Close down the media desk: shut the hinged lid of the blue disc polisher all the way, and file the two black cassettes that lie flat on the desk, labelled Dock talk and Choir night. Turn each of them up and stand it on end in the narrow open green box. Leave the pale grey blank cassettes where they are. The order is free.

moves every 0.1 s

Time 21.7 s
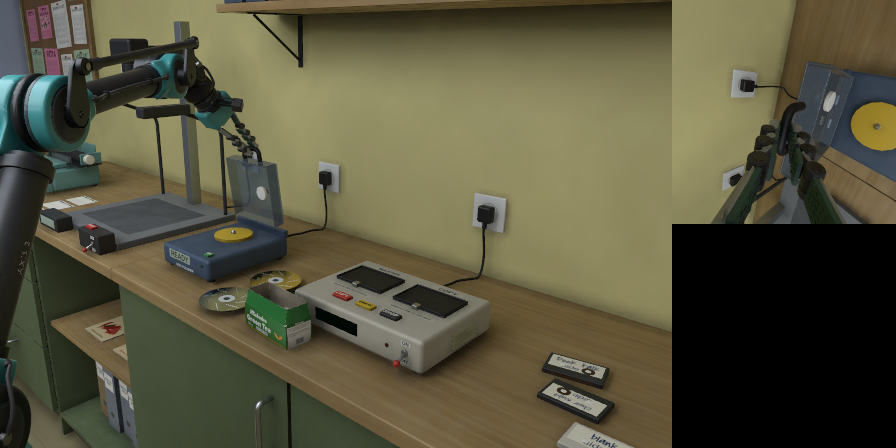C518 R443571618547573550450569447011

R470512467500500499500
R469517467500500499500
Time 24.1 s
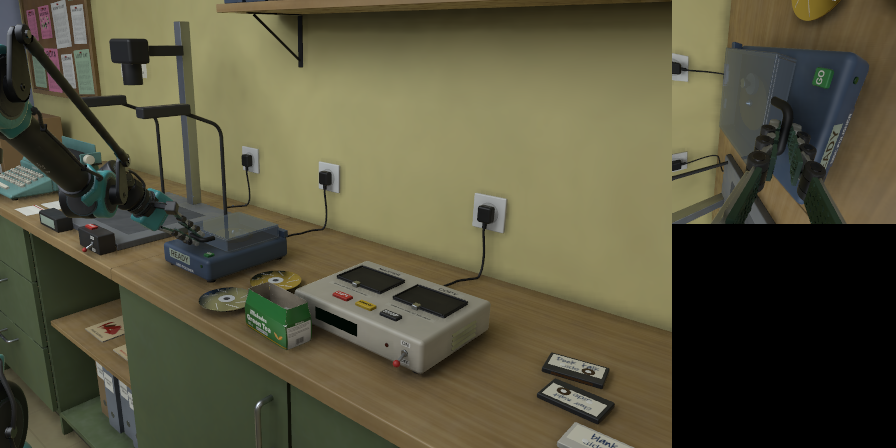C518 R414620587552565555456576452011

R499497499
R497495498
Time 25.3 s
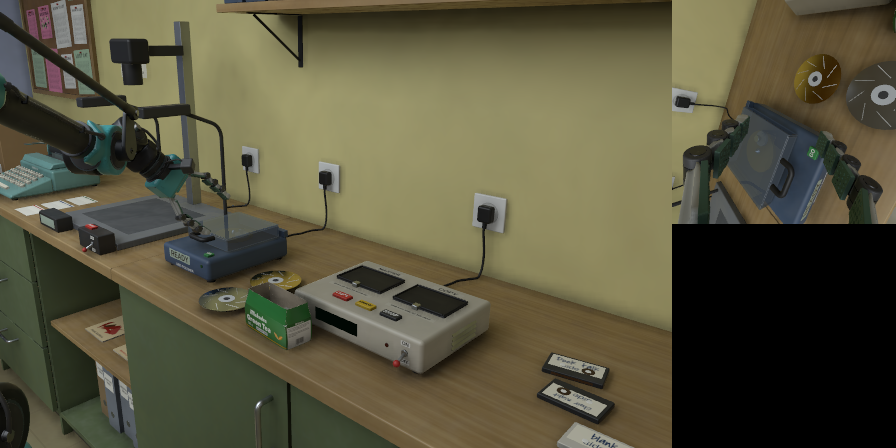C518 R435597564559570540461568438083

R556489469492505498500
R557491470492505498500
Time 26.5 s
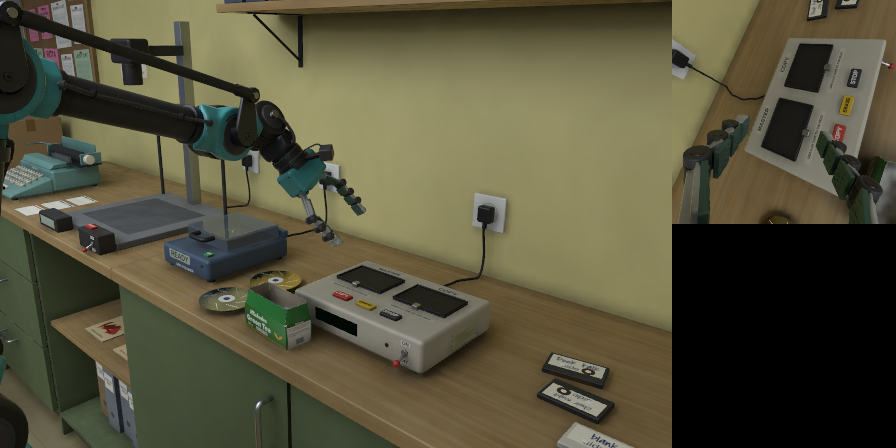C518 R510592525564577503451545425083

R557502470492503500500
R557503470492503500500
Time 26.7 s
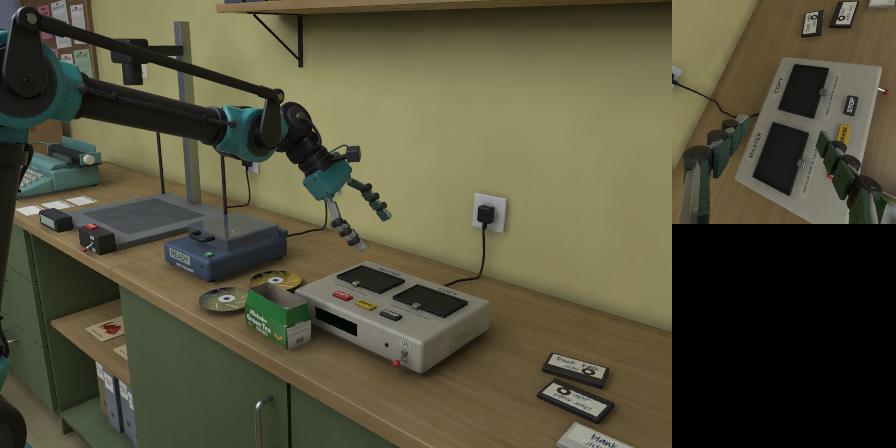C518 R522593519564577498449540424083

R557504470492502501500
R557506470492502501500
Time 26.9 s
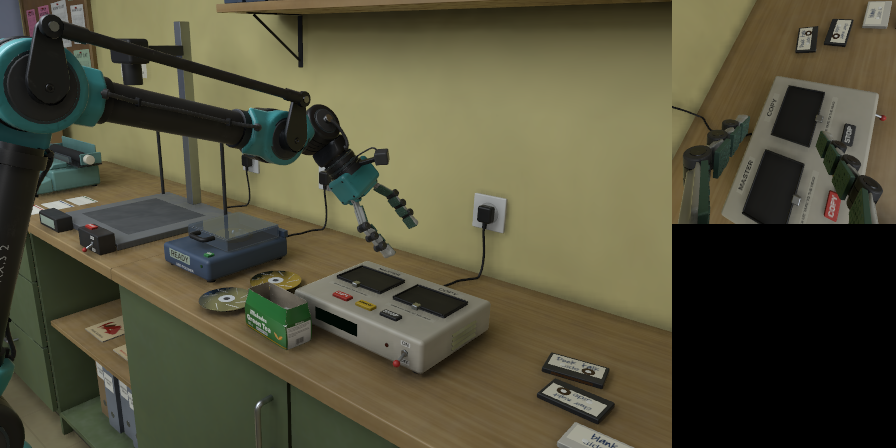C518 R534594512563578492447534422083

R557508470491502502500
R556511470491501502500
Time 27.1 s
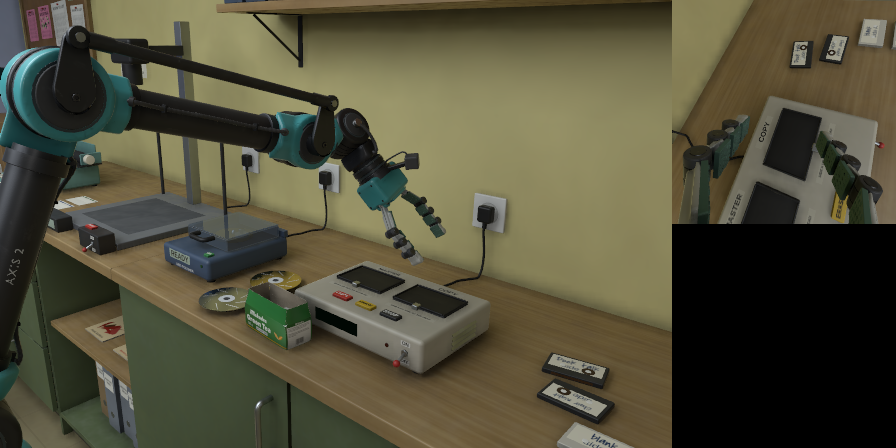C518 R547596506561578486446528421083

R556513470491500502500
R555516471491500502500
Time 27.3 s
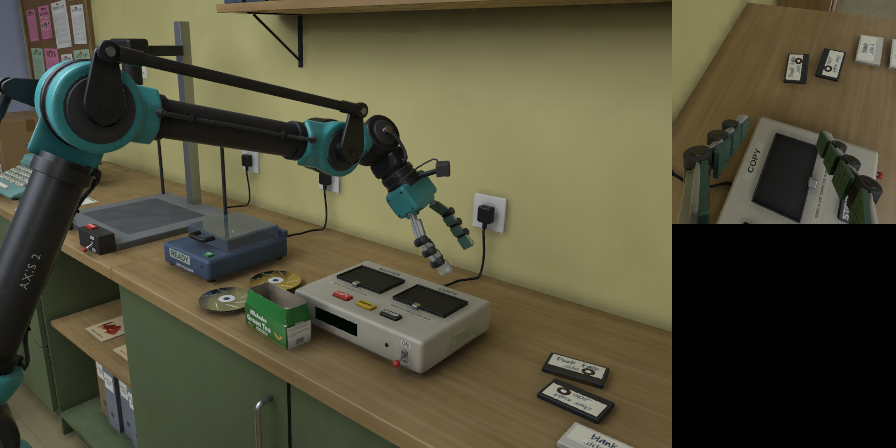C518 R559599500559578481445522419083

R553519472491500503500
R550525473492500503500
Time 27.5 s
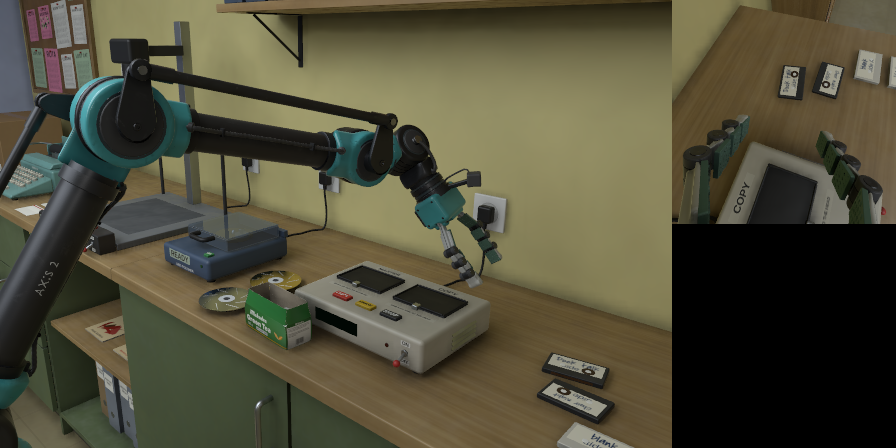C518 R571603494557578476445515418083

R546530474492499504500
R537532479492499504500
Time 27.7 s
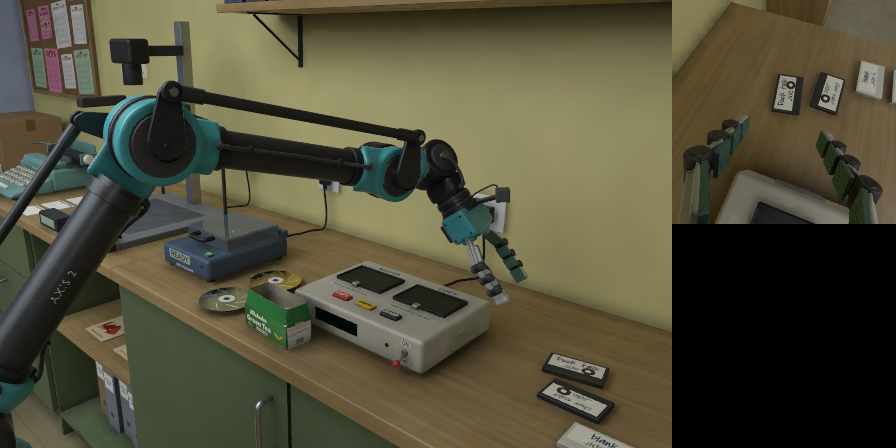C518 R581610488555579471445508417083

R527531484494499503500
R516525489496499501500
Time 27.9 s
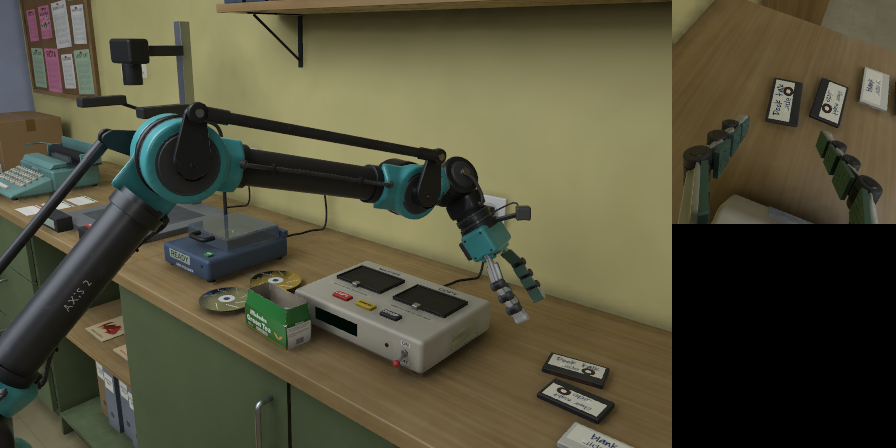C518 R588618485553579468445502416083

R508516493498500501500
R502506498499500500500
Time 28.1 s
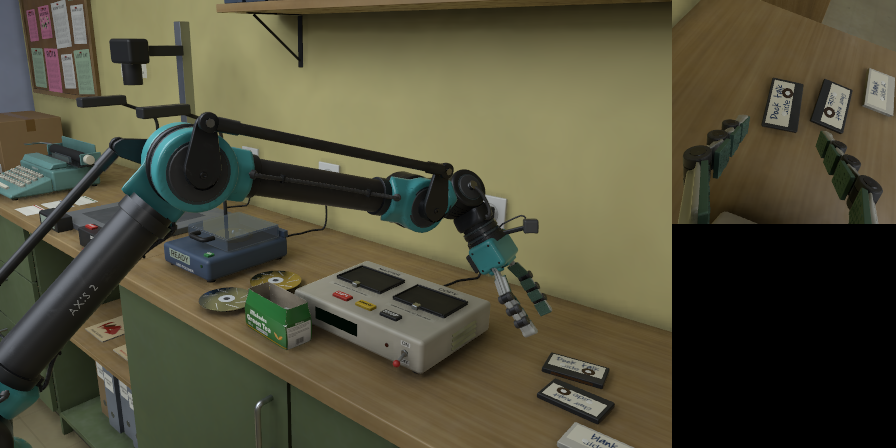C518 R590622483552578467446500416083

R500501499
hold
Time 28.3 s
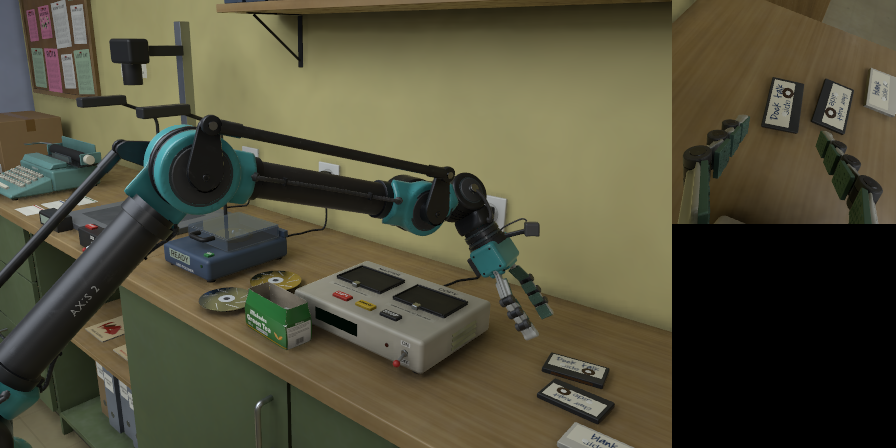C518 R590623483552578466446500416083

hold
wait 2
R499497500
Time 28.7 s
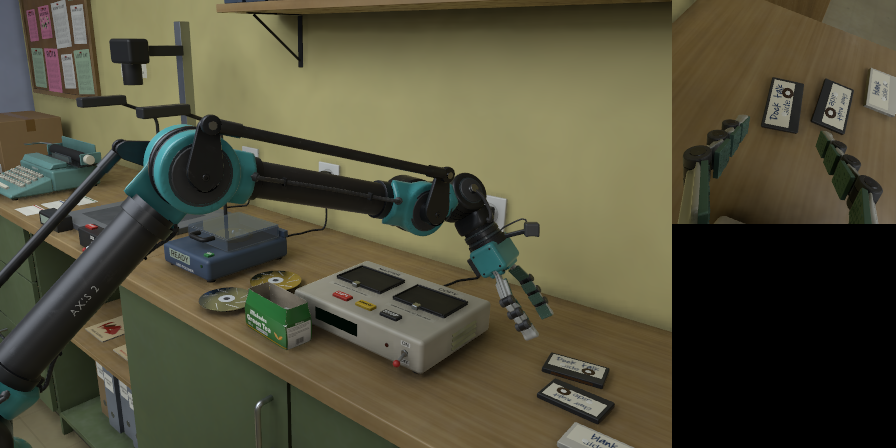C518 R590623483552578466446500416083

hold
hold
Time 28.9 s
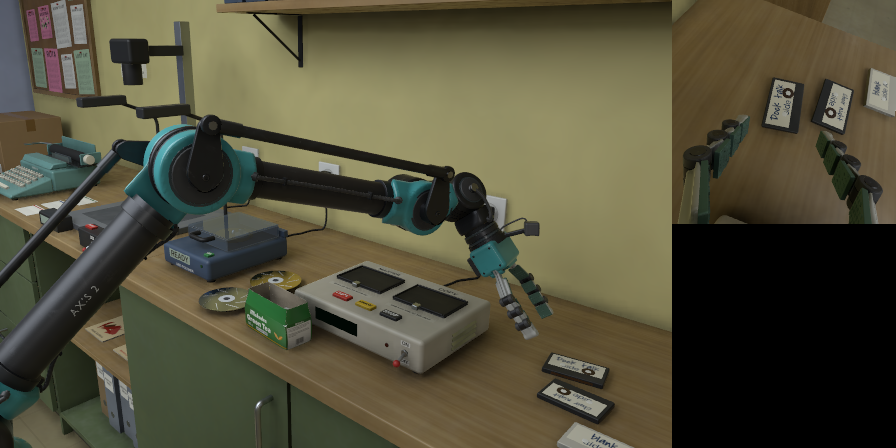C518 R590622483552578466446500416083

hold
R502503498
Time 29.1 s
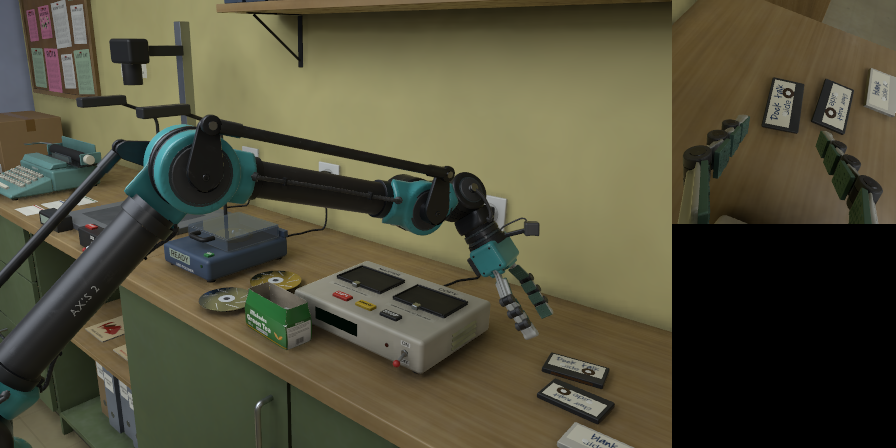C518 R590622483553578466446500416083

R505509496
R509517493
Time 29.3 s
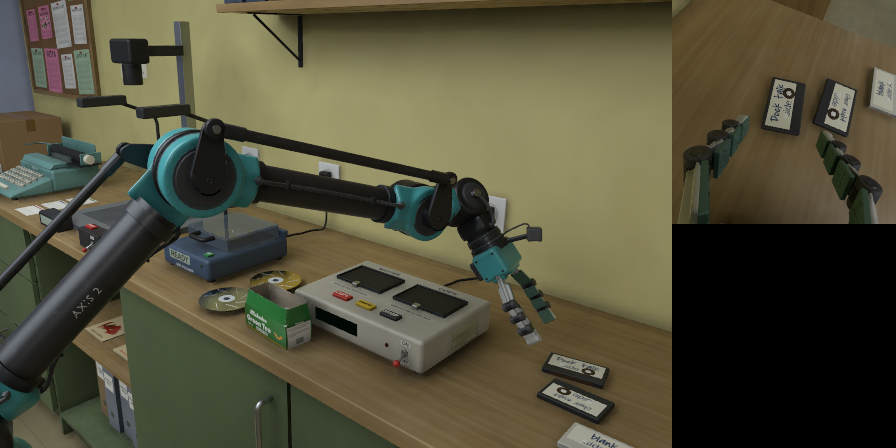C518 R591625483552578466446500416083

R512523492
R511524492
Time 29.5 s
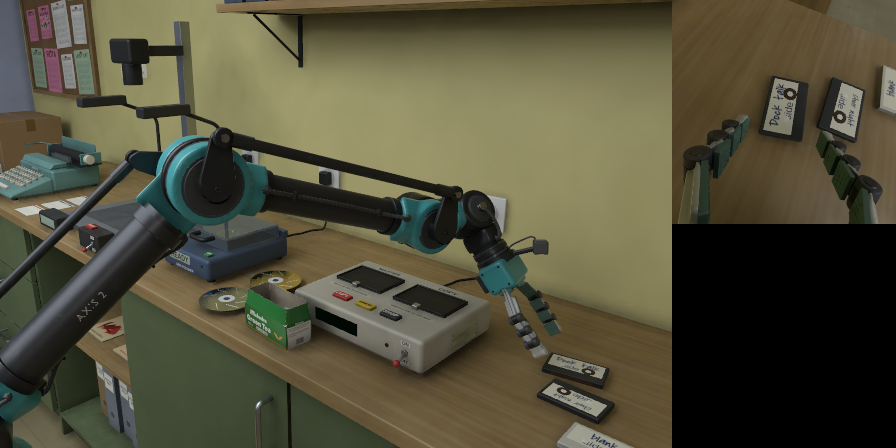C518 R595631481552578466446500416083

R507520494500500500474
R503513497
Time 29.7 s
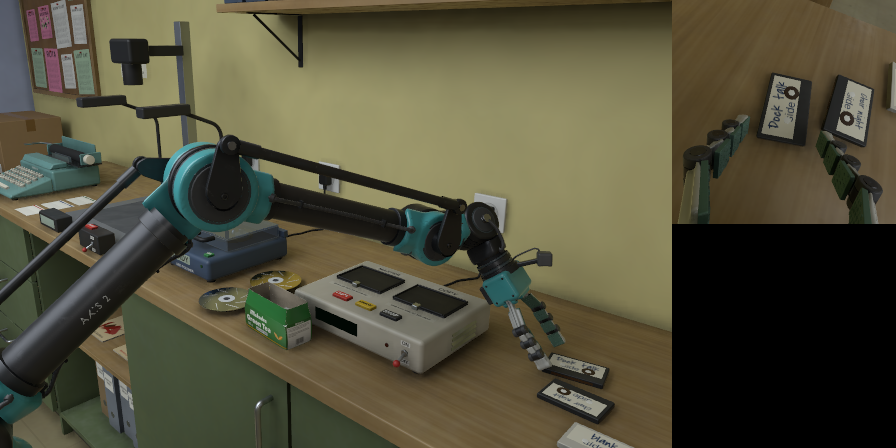C518 R596636480552578466446500416083

R501506499
hold
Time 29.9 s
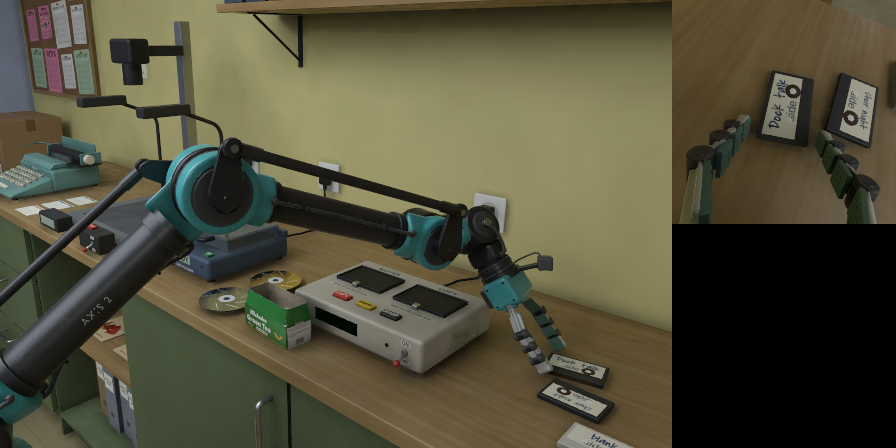C518 R596637480552578466446500416076

hold
hold
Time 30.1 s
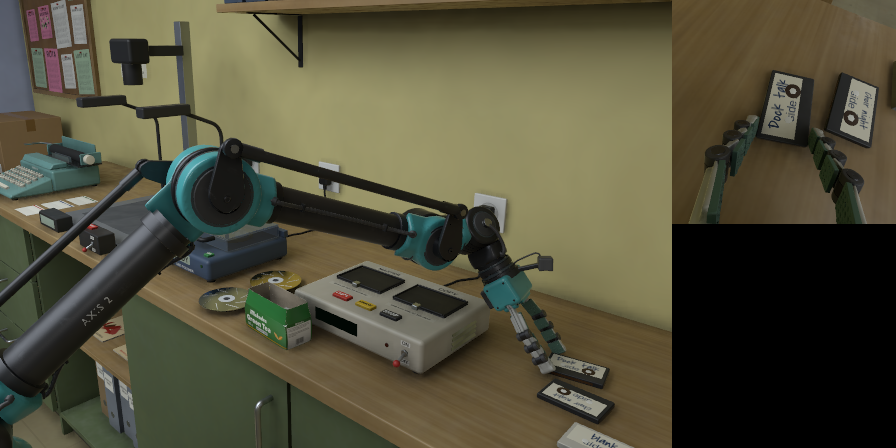C518 R596637480552578466446500416063

hold
hold
hold
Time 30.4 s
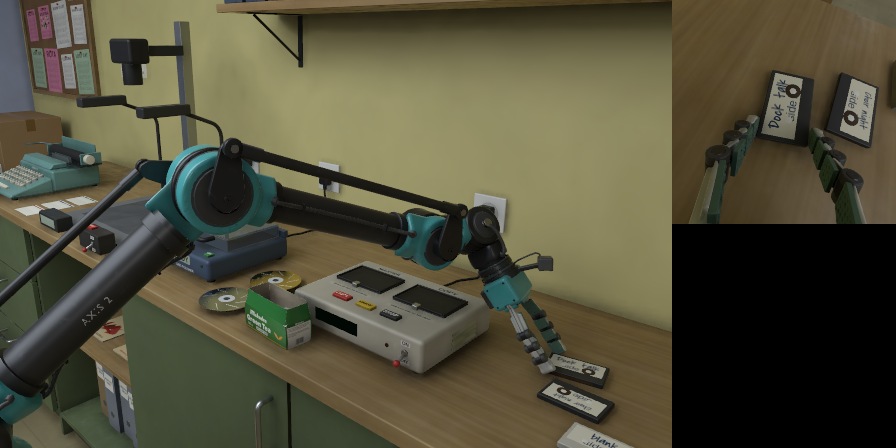C518 R596637480552578466446500416063

R499494499
R499488499502501499500
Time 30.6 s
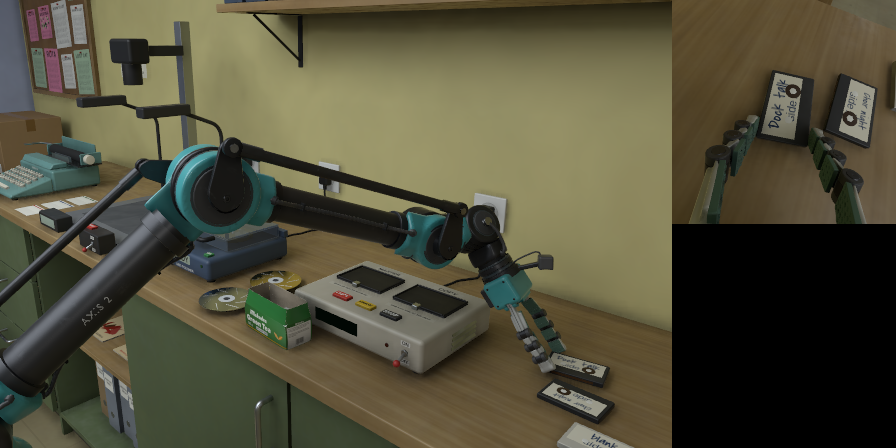C518 R596636480552578466445500416063

R497477500505504497500
R495466501509507494500
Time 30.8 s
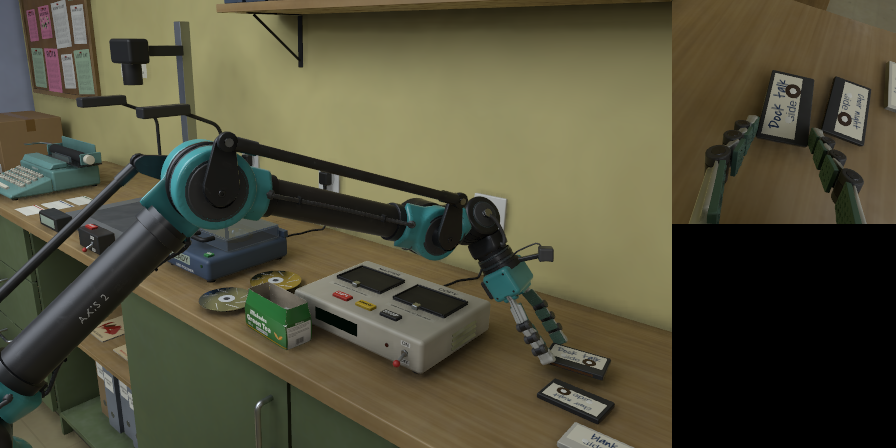C518 R596631480553578468442506419063

R488456502514510492500
R481448503518513490500
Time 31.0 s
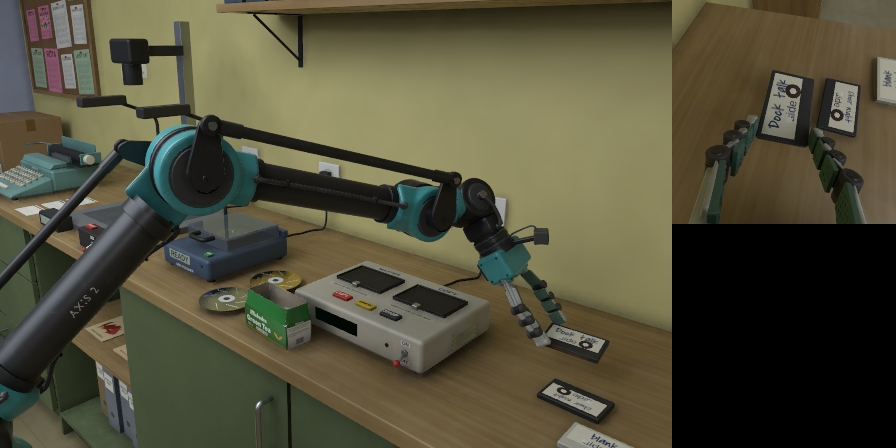C518 R593621480556578472436519425063

R472446505521515489500
R465449507522515490500
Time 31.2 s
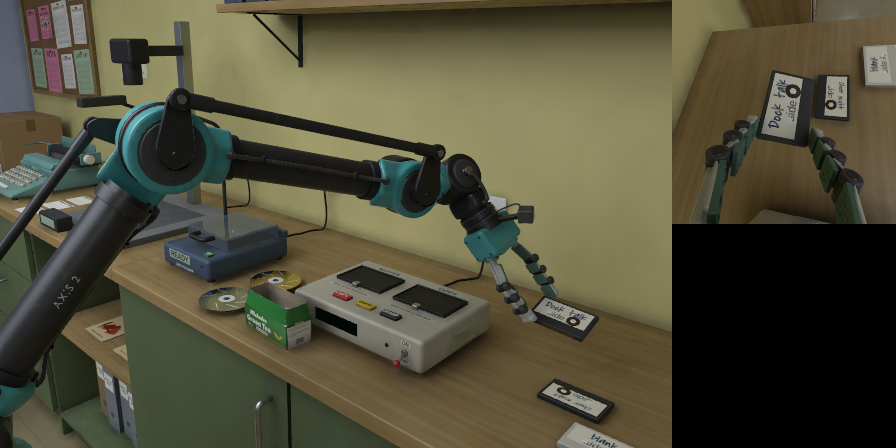C518 R587609482559578479430536438063

R458454508523515491500
R452458509524515492500
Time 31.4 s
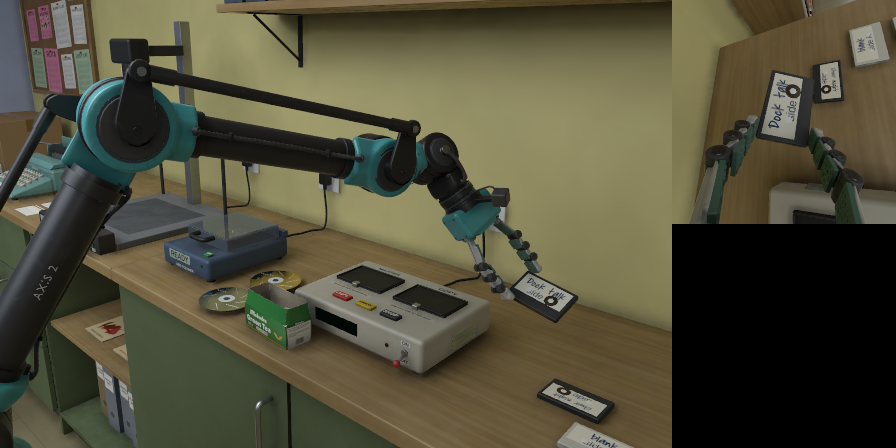C518 R577600484562577485427550453063

R448465510524514494500
R445471512524514495500
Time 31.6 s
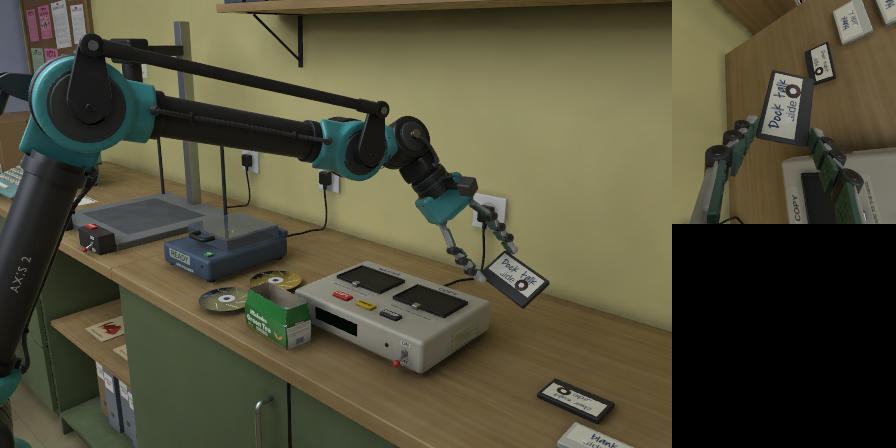C518 R566593486564576493425560471063

R442478512524513496500
R440484512524513497500
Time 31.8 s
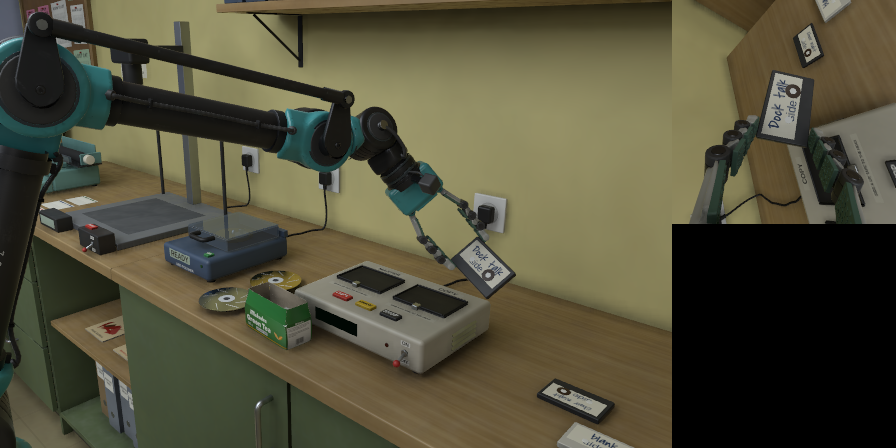C518 R553589489566575500425566490063

R439489512525512499500
R438493513525512500500
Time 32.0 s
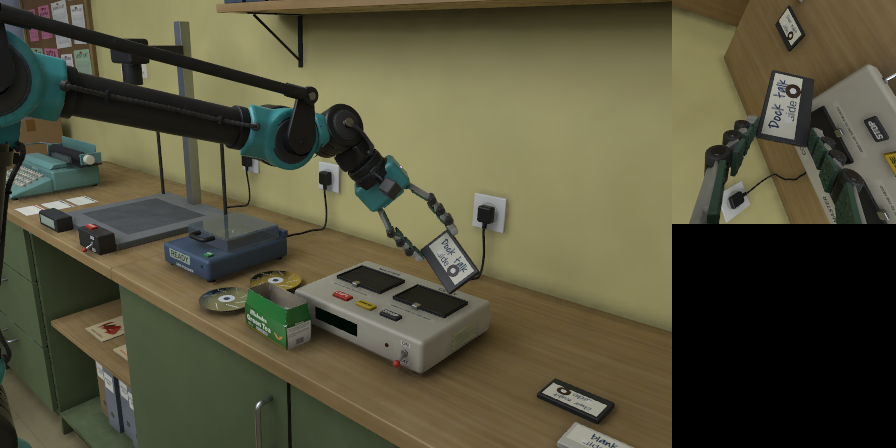C518 R543588491567574506426567505063

R438495513525511502500
R437497514525511503500
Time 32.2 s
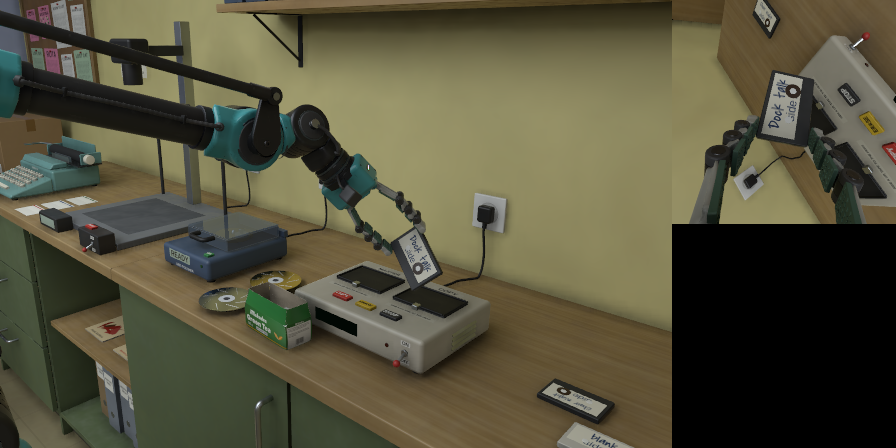C518 R526586495567572516427562528063

R437498514525510504500
R438498513525509505500
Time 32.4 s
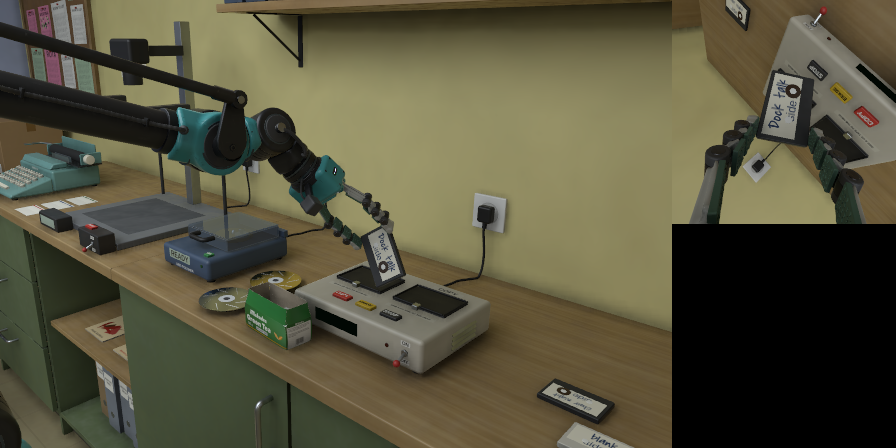C518 R513586498567570524428553545063

R438498513525509506500
R438499513525508507500
